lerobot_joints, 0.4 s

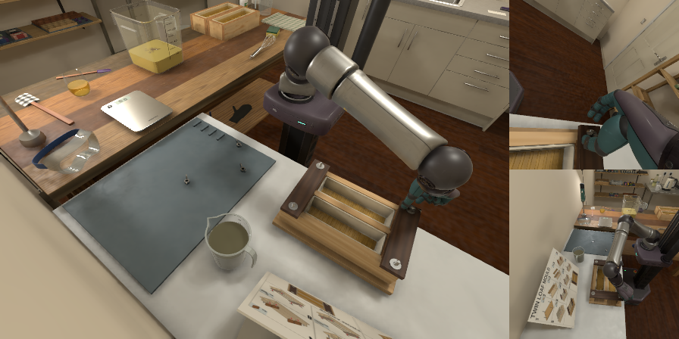R joints -24 59 58 66 -10 74 -90, 302 490 112, 0 0 -100, -92 39 0, 32, tips 15 19 124, 24 66 125, 7 66 125, -10 40 66, -22 39 60. Torso joints 662. Base. Camera 848 344 625, -55 -35 -76, -59 81 5
{"j1.pos": -24.2, "j2.pos": 59.4, "j3.pos": 58.1, "j4.pos": 66.4, "j5.pos": -10.2, "j6.pos": 74.1, "j7.pos": -90.0, "grip.pos": 34, "thumb_x.pos": 15.5, "thumb_y.pos": 18.6, "thumb_z.pos": 124.4, "index_x.pos": 24.0, "index_y.pos": 66.3, "index_z.pos": 125.3, "middle_x.pos": 6.7, "middle_y.pos": 65.7, "middle_z.pos": 125.3, "ring_x.pos": -9.7, "ring_y.pos": 40.2, "ring_z.pos": 65.8, "little_x.pos": -21.6, "little_y.pos": 38.8, "little_z.pos": 59.6, "t1.pos": 662.0, "forward.pos": 0.0, "left.pos": 0.0, "turn_left.pos": 0.0}

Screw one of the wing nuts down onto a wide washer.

{"j1.pos": -24.7, "j2.pos": 60.7, "j3.pos": 57.6, "j4.pos": 63.3, "j5.pos": -10.6, "j6.pos": 76.0, "j7.pos": -91.0, "grip.pos": 26, "thumb_x.pos": 15.8, "thumb_y.pos": 19.3, "thumb_z.pos": 124.1, "index_x.pos": 24.0, "index_y.pos": 58.2, "index_z.pos": 125.4, "middle_x.pos": 6.7, "middle_y.pos": 57.6, "middle_z.pos": 125.4, "ring_x.pos": -9.8, "ring_y.pos": 40.1, "ring_z.pos": 65.6, "little_x.pos": -21.1, "little_y.pos": 39.2, "little_z.pos": 59.7, "t1.pos": 662.0, "forward.pos": 0.1, "left.pos": 0.1, "turn_left.pos": 0.0}
